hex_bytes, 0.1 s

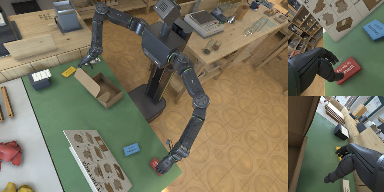R -305 931 790, 1 100 0, -97 1 -23, 74, tips 13 -4 105, 17 83 105, 3 82 105, -10 82 103, -23 81 89. L 258 970 119, 1 100 1, 73 -1 69, 35, tips 13 -16 104, 17 -63 106, 4 -64 105, -10 -63 102, -23 -65 92. Base. Camera 1036, 14 84 53, 99 -16 0

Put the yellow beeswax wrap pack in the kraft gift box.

7C08BF8228008038DD1578008008008008008008008008008008008008008008008008008008008008008F9800800800800800800800800800800800800800800800800800800
